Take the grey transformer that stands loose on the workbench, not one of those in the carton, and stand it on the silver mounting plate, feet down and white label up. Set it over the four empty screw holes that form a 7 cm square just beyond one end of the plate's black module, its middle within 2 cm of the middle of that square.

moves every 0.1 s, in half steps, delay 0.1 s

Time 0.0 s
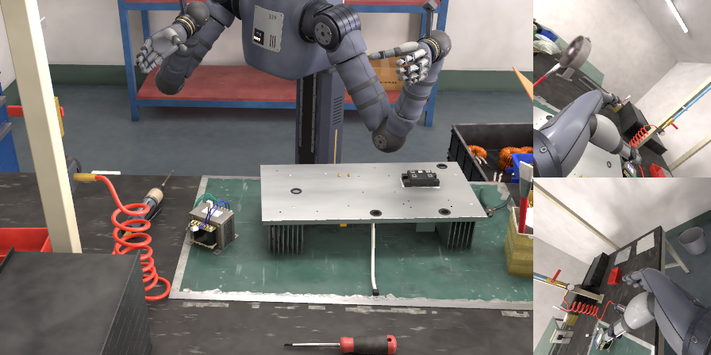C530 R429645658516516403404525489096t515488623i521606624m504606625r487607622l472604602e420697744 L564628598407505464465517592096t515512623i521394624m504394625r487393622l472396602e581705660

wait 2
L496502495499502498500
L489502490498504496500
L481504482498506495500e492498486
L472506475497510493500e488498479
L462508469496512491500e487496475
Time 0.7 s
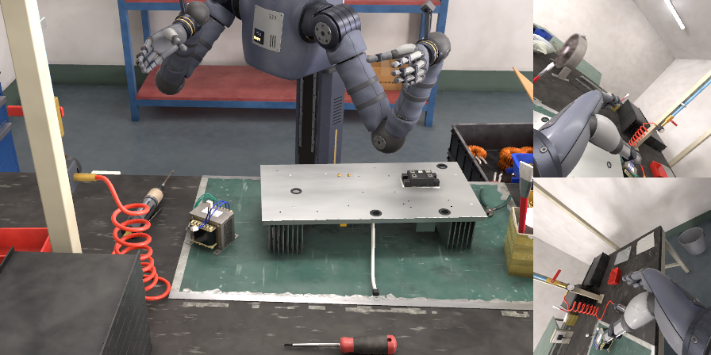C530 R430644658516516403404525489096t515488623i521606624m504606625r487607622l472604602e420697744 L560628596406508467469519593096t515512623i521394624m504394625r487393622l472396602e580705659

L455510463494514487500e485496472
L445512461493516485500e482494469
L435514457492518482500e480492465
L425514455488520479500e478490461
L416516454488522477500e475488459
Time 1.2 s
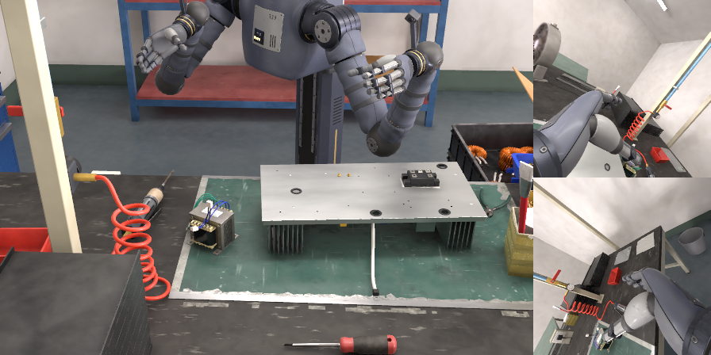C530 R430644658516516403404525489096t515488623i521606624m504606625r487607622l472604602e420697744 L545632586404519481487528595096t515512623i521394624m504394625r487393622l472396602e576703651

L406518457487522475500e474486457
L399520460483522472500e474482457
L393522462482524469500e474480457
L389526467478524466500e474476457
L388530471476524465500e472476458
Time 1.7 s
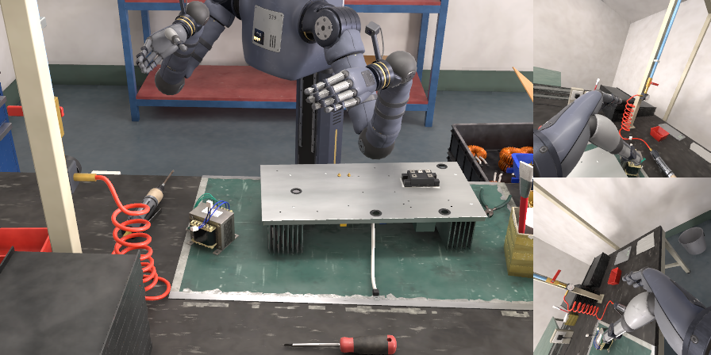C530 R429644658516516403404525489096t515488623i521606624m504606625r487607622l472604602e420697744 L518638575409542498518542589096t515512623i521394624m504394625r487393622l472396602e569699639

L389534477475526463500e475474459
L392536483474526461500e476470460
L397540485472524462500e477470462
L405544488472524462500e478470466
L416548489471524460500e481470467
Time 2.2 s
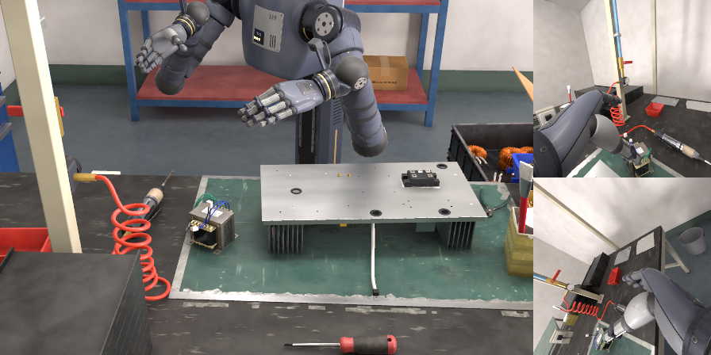C530 R429645658516516403404525489096t515488623i521606624m504606625r487607622l472604602e420697744 L490650570430571503554549569096t515512623i521394624m504394625r487393622l472396602e562691628

L425550490469522461500e482470471
L437552491470522463500e486470473
L448550491473520464500e488472477
L458548490475518468500e488472479
L466546489477518469500e493476484
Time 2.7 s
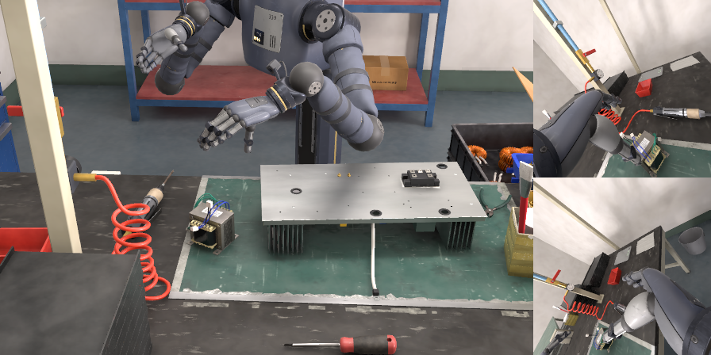C530 R429645658516516403404525489096t515488623i521606624m504606625r487607622l472604602e420697744 L473664567459591493581540542096t515512623i521394624m504394625r487393622l472396602e558683620

L475542489479516472500e493478485
L482538488482514475500e496480486
L489532490484512479500e497482488
L493526490486508482500e499486492
L497520493490506487500e498490495
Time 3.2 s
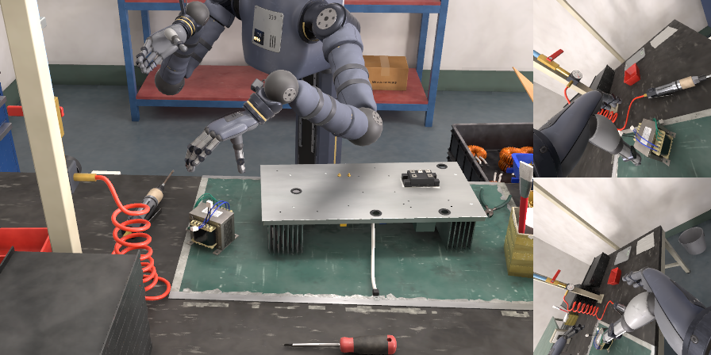C530 R429645658516516403404525489096t515488623i521606624m504606625r487607622l472604602e420697744 L469675563482596479594523524096t515512623i521394624m504394625r487393622l472396602e556676615

L498512496493504490500e498492496
L499506498
L499502498499502498500
hold
hold
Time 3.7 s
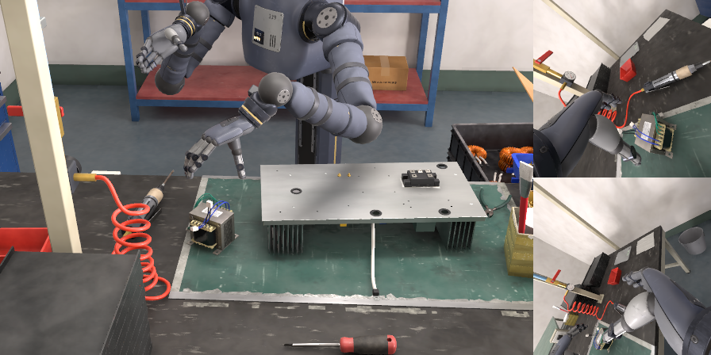C530 R429645658516516403404525489096t515488623i521606624m504606625r487607622l472604602e420697744 L468677562486596477596519521096t515512623i521394624m504394625r487393622l472396602e555675615

hold
Lm500502500
Li498500500m500519499r500511501l500502501
Li496500500m500544485r500542494l502524507
Li495500500m501556462r502564467l506554496
Lm502543456r503553448l507562468
Li498500500m502519467r502525453l504539454
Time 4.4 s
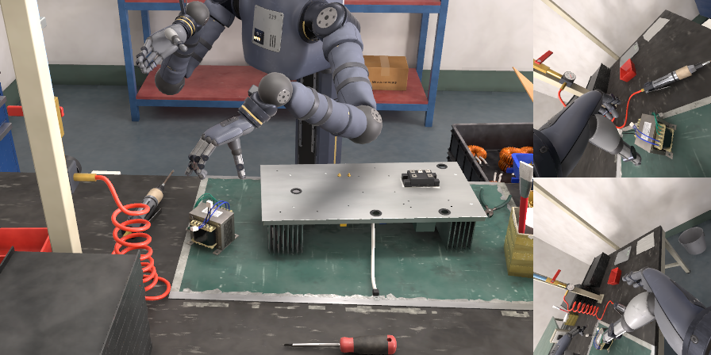C530 R429645658516516403404525489096t515488623i521606624m504606625r487607622l472604602e420697744 L468677562486596477596519521082t515512623i518394624m504437611r488435615l474421609e555675615

Ll501513464
Lm501501493r500500492l501500485
Lm500500496r500500497l501500497
L497510497503500497500l501500498
L489524490511498491500
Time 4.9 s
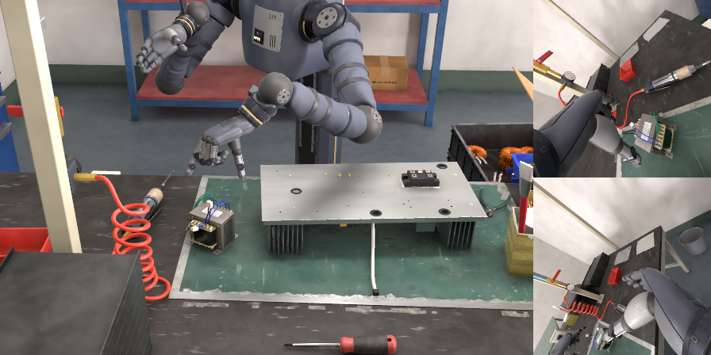C530 R429645658516516403404525489096t515488623i521606624m504606625r487607622l472604602e420697744 L468677562486596477596519521072t515512623i516395624m506456576r490460567l479461563e555675615

L485532487517498488500l500500498
L487530486518498486500l500500498
L490532487519500485500
L491534489519498485500
L491544491518498486500
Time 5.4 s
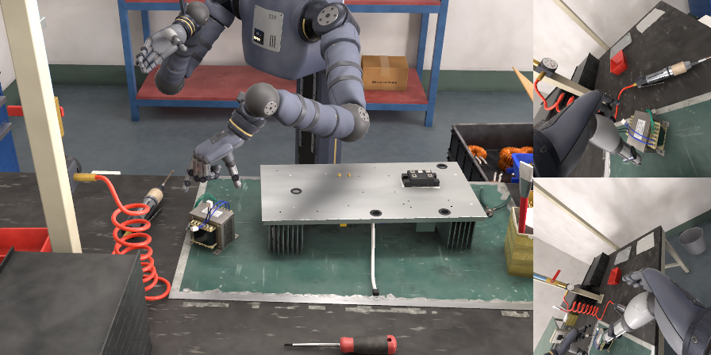C530 R429645658516516403404525489096t515488623i521606624m504606625r487607622l472604602e420697744 L466685560497600491597505523072t515512623i516395624m506456575r490460566l478461560e546672613

L494558492514498487500
L497564497509500491500
L498558501
L500548500
L502536499
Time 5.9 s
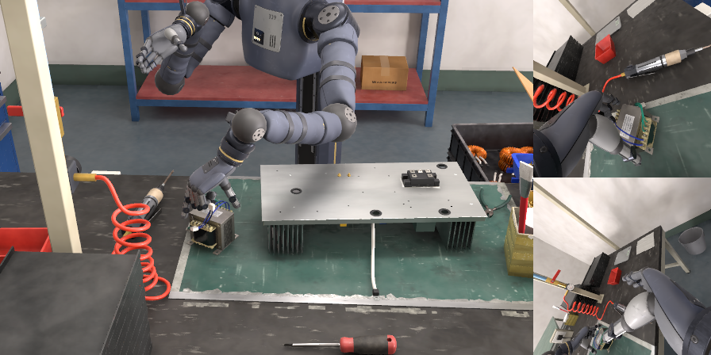C530 R429645658516516403404525489096t515488623i521606624m504606625r487607622l472604602e420697744 L465700559507600502597493524072t515512623i516395624m506456575r490460566l478461560e539673613

L500522500
L500508500
hold
Ll501500499
hold
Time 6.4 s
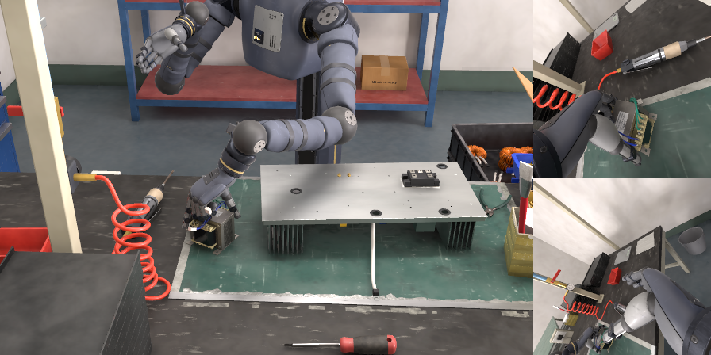C530 R429645658516516403404525489096t515488623i521606624m504606625r487607622l472604602e420697744 L465705558507600502597493524072t515512623i516395624m506456575r490460566l478461560e540675614

hold
hold
hold
L500500500t500498501i500502501
Lt500495501i499504501
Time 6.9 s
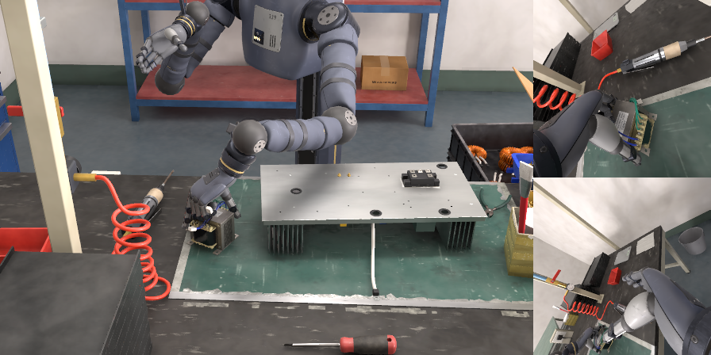C530 R429645658516516403404525489096t515488623i521606624m504606625r487607622l472604602e420697744 L465705558507600502597493524072t515512623i516395624m506456575r490460566l479461560e540675614

Li499504501
Lt500493501i500507501
Lt500499501i500507501
Li500506500
Li500502500
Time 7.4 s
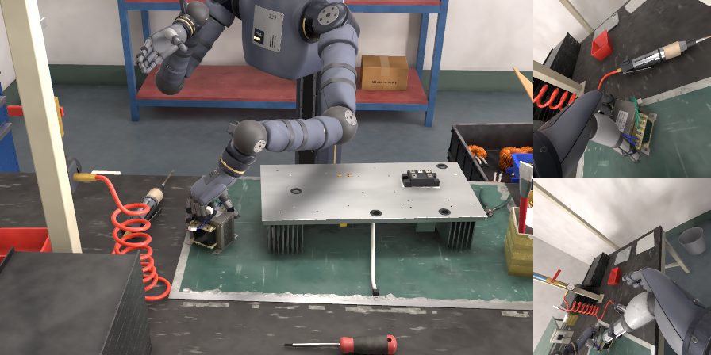C530 R430645658516516403404525489096t515488623i521606624m504606625r487607622l472604602e420697744 L465705558507600502597493524064t515509623i515403626m506456575r490460566l479461560e540675614

Lt500488503i500511502m500500498r500500499l500500499
Lt500472503i501526501m500500497r500500497l500500498
Lt501458500i502540496m500500497l500500497
Lm500500497r500500497
Lt502463499m500500497r500500497l501499497
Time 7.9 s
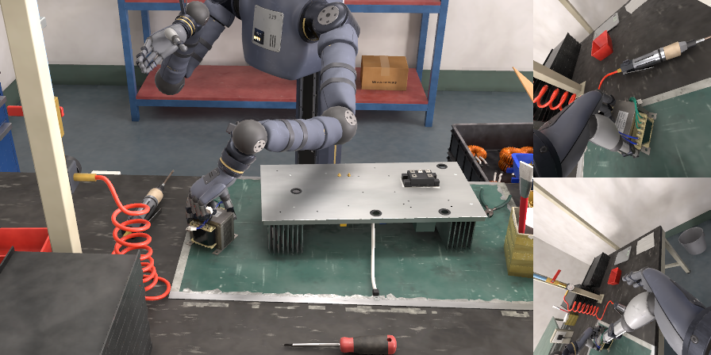C530 R429645658516516403404525489096t515488623i521606624m504606625r487607622l472604602e420697744 L465705558507600502597493524055t515501626i515408626m506456572r490460564l479461558e540675614

Lt502463498i503538496m500500497r500500497
Lm500500497r500500497l501499498
Lm500500497r500499497l500500498
hold
L499500503t503463498i503538495m500500497r500499497l500500498
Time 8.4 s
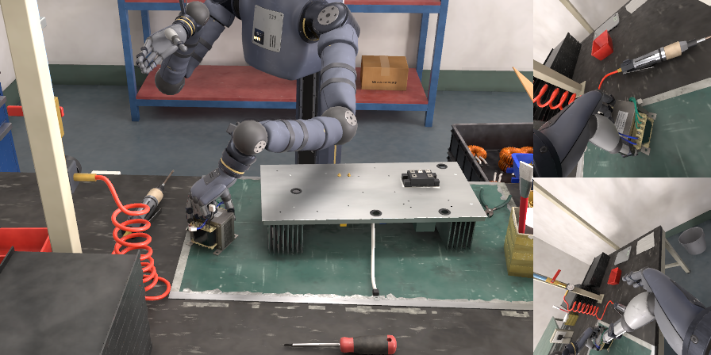C530 R430645658516516403404525489096t515488623i521606624m504606625r487607622l472604602e420697744 L465705558506600502597493524053t514500626i515409626m506456568r490460560l479460554e540675614

hold
Lm500500497r500499498l500499498
hold
hold
Lt503462497m500499499r500499499l500499499
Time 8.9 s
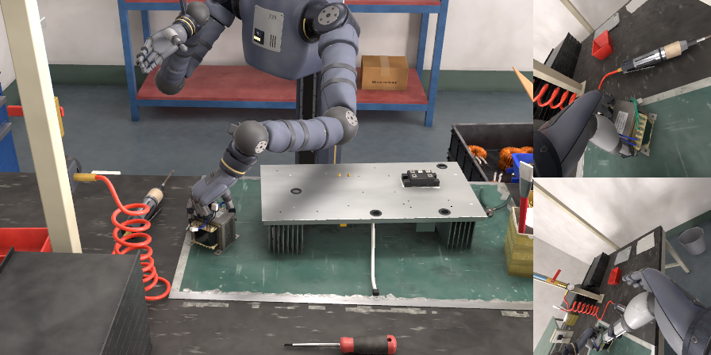C530 R430644658516516403404525488096t515488623i521606624m504606625r487607622l472604602e420697744 L465705558506600502597493524053t513501625i516410626m506456564r490459557l478459551e540675614

hold
L495496502
L495490502t504460497i502537494r499499500
L492484501
L492476501
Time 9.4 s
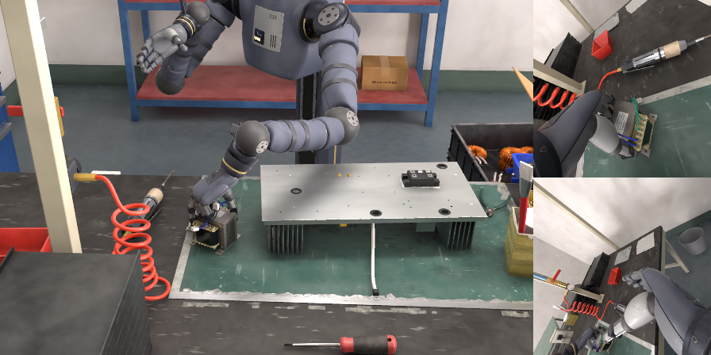C530 R430645658516516403404525489096t515488623i521606624m504606625r487607622l472604602e420697744 L466705558506600502597494524053t513501625i516411626m506455563r490458556l478458551e541675614

L494466501
L496458500
L498452501
L499450503
L500444504
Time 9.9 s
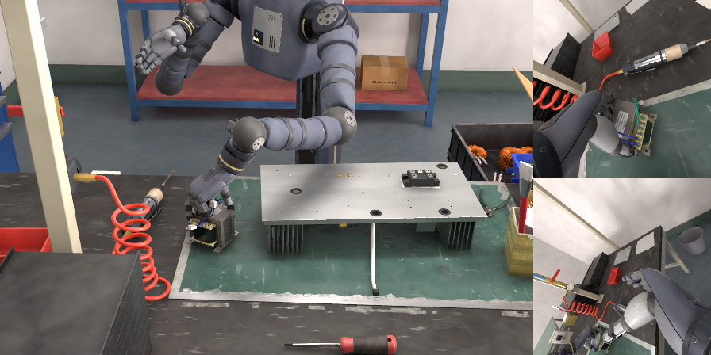C530 R429645657516517403404526489096t515488623i521606624m504606625r487607622l472604602e420697744 L464703558507600502597492524053t514500625i516410626m506455563r490457556l478458551e540674613

R501498508 L499454503
hold
hold
hold
L501480506
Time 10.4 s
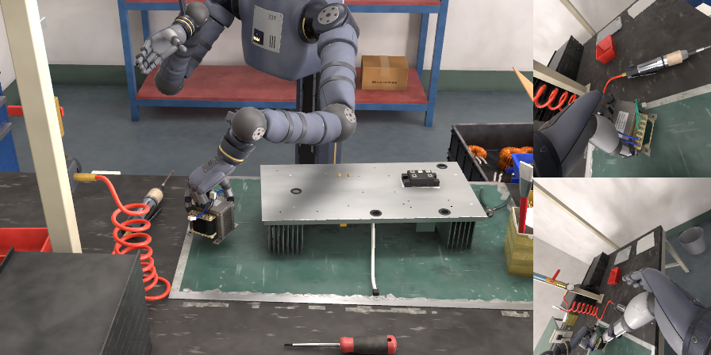C530 R429645657516517403404526489096t515488623i521606624m504606625r487607622l472604602e420697744 L465698558507600502597493524053t514500625i516410626m506455563r490457556l478458551e539672613

hold
hold
hold
hold
hold
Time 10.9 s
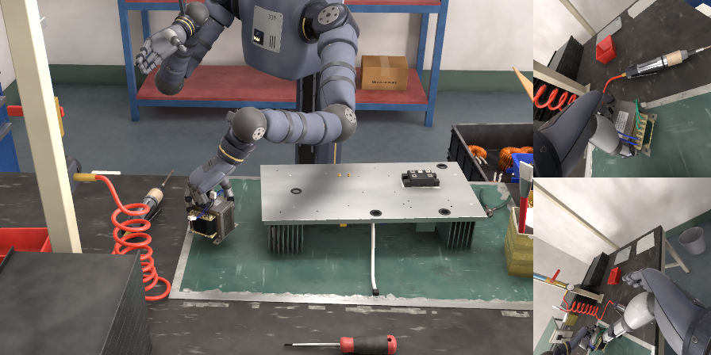C530 R429645657516517403404526489096t515488623i521606624m504606625r487607622l472604602e420697744 L465698558507600502597493524053t514500625i516410626m506455563r490457556l478458551e539672613

L500462504
L502442505
L507420506498498501500
L517410510500496500500
L534398511500492500500
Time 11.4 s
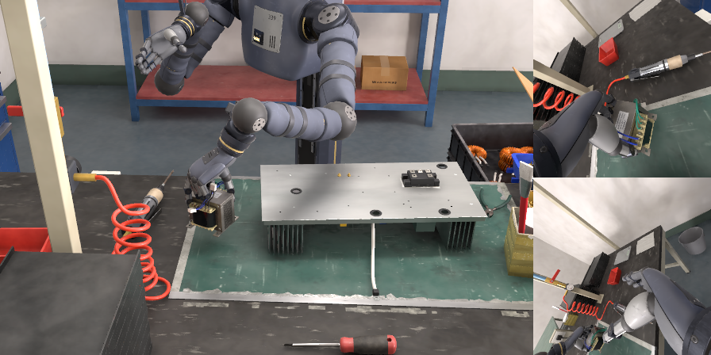C530 R429645657516517403404526489096t515488623i521606624m504606625r487607622l472604602e420697744 L465691558507600502597493525052t514500625i516410626m506455563r490457556l478458551e539669611

L552398514500488500500
L574408518498484501500
L591426523498482501500
L602448527499482498500
L605464525500480500500
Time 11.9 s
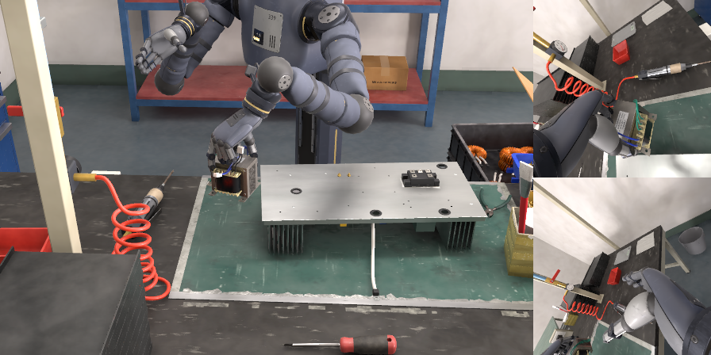C530 R429645657516517403404526488096t515488623i521606624m504606625r487607622l472604602e420697744 L484670561506600502592493538052t514500625i516410626m506455563r490457556l478458551e556664610

L607476524502478499500
L610482525502478499500
L610484525500480500500
L608482526499480498500
L606480527499478498500
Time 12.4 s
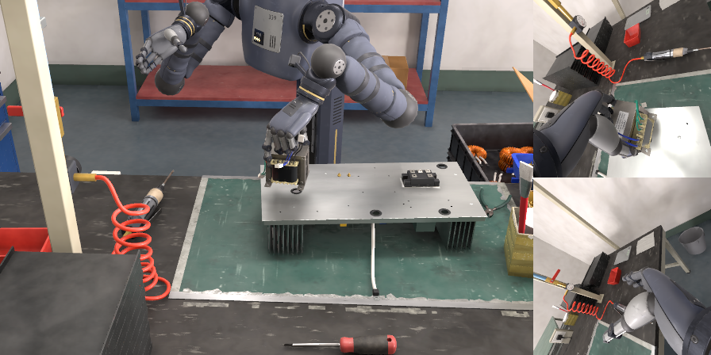C530 R429645657516517403404526488096t515488623i521606624m504606625r487607622l472604602e420697744 L510669566506600504584493553052t514500625i516410626m506455563r490457556l478458551e579664617

L606480527500480500500
L607484524500482500500e531546545
R500498504 L609486524499482498500e542530549
L607492524499484498500e555514554
L600498523501486497500e556508556
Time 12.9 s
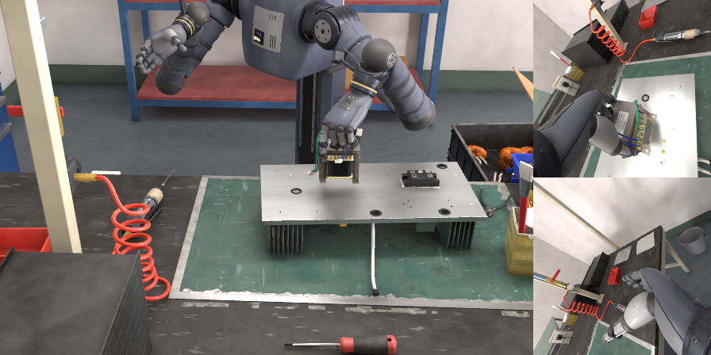C530 R429645657516517403404525489096t515488623i521606624m504606625r487607622l472604602e420697744 L539670571504600505573494568052t514500625i516410626m506455563r490457556l478458551e591673630

L581510519501490497500e543510553
L559516513e526518543
L532520508e511522530
L511516504e504518518
L500508504e502510510
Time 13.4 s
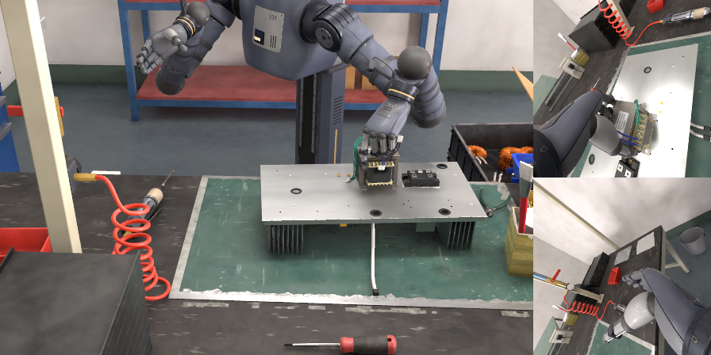C530 R430645657516517403404525489096t515488623i521606624m504606625r487607622l472604602e420697744 L558677575504600505568493573052t514500625i516410626m506455563r490457556l478458551e600678643

L498500505e503506507
L498494505e502504504
L499494503e501502502
Le503500501
hold
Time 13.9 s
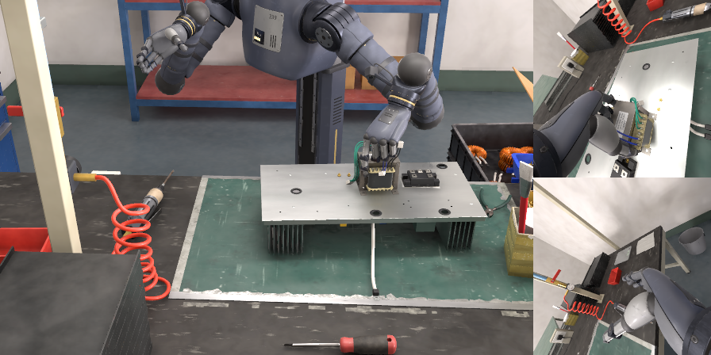C530 R430644657516516403404525489096t515488623i521606624m504606625r487607622l472604602e420697744 L559680575504600504568494573052t514500625i516410626m506455563r490457556l478458551e600680644

hold
hold
hold
L499506503i502538494
Lt502470499i501529498m500501502r500500501l500501501
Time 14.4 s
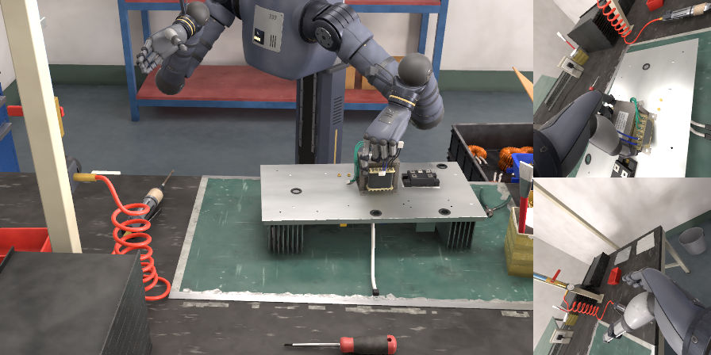C530 R430645657516517403404525489096t515488623i521606624m504606625r487607622l472604602e420697744 L559680575504600504568494573052t514500625i516410626m506455563r490457556l478458551e600680644

Lt501491502i499507502m500501506r501503503l501502503
Lt502509499i500488499m500500508r500502505l501502507
Lt502512498i500484497m500499507r500502508l501502507
Lt503512497i501484496m500500506
L499504503502498499500t502509497i501490497m500501504r500500504
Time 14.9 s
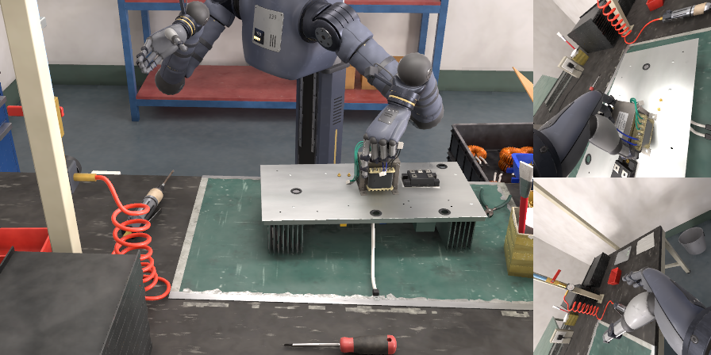C530 R430645658516516403404525489096t515488623i521606624m504606625r487607622l472604602e420697744 L559680575504600504568494573064t514507624i515401625m506455570r490460561l479461557e600680644

Lt500503499i500498499r500500502l500500501
Lt500499501i500502501l500500501
L500502500t499498501
hold
hold
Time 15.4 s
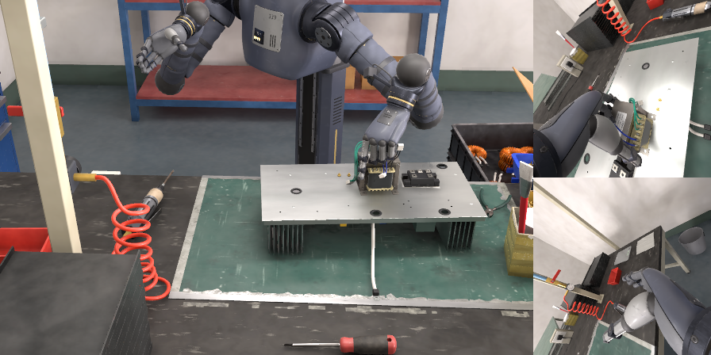C530 R429645658516516403404525489096t515488623i521606624m504606625r487607622l472604602e420697744 L558680575505600505568493573074t515513623i515393623m506456574r490460566l478461559e600680644

L500498500
L500482500
L500460500
L501438502494500501500e509468481
L501424502487502499500e518458487
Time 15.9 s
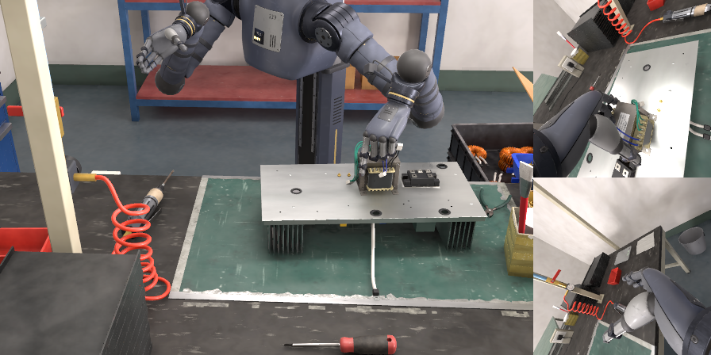C530 R430645658516516403404525489096t515488623i521606624m504606625r487607622l472604602e420697744 L559677575505600505567493573073t515513623i515394624m506456574r490460566l478461560e600678643

L501426502478502499500e515470495
L501438502470500500500
L500450500467500499500
L500456496469500499500
L500458491471502500500
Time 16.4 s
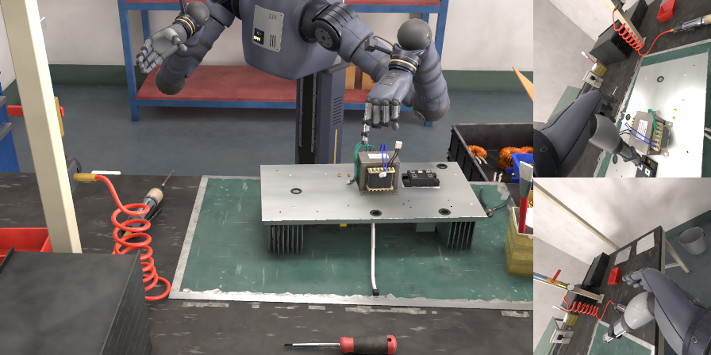C530 R429645658516516403404525489096t515488623i521606624m504606625r487607622l472604602e420697744 L559659575505598483568509573073t515513623i515394624m506456574r490460566l478461560e602673641

L501460488476502500500
L502472490485500500500
L501488497
hold
hold
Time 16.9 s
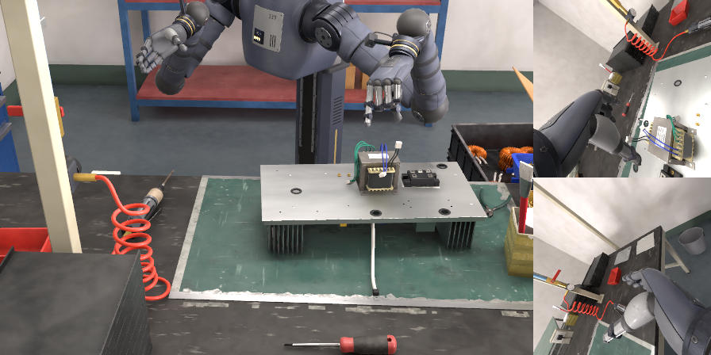C530 R429645658516516403404525489096t515488623i521606624m504606625r487607622l472604602e420697744 L559651572505594466568522570073t515513623i515394624m506456574r490460566l478461560e601674641

hold
hold
hold
hold
hold
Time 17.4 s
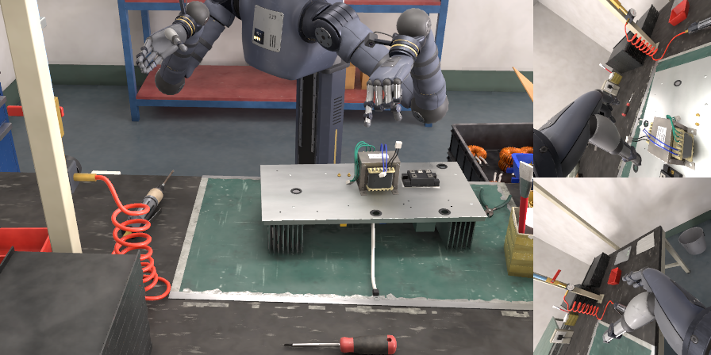C530 R429645658516516403404525489096t515488623i521606624m504606625r487607622l472604602e420697744 L559651572505594466568522570073t515513623i515394624m506456574r490460566l478461560e601674641

hold
hold
hold
hold
hold
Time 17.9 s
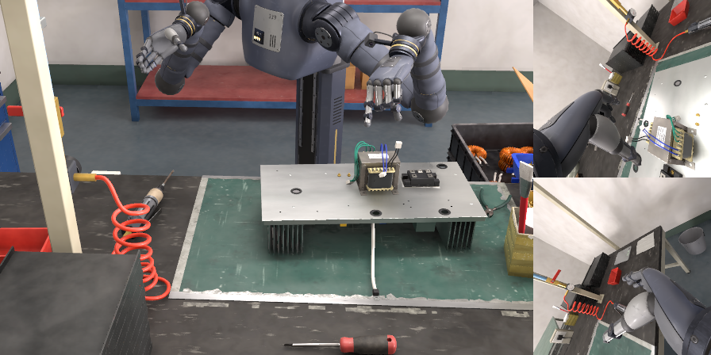C530 R429645658516516403404525489096t515488623i521606624m504606625r487607622l472604602e420697744 L559651572505594466568522570073t515513623i515394624m506456574r490460566l478461560e601674641

done
